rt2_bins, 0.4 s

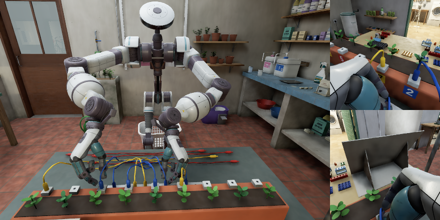R 998 -223 161, 30 39 -87, 71 -70 -7, 2, tips 22 42 153, 24 75 155, 9 54 93. L 932 24 84, 33 -40 -85, -71 -71 7, 3, tips 21 -41 153, 24 -75 155, 9 -54 93. Base. Camera 1457 -15 602, -92 5 -39, 5 100 0

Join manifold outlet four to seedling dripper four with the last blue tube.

0 112 110 156 121 130 130 250 128 128 128 128 128 128 128 128 128 112 147 159 134 130 125 251 128 128 128 128 128 128 128 128 128 128 128 128
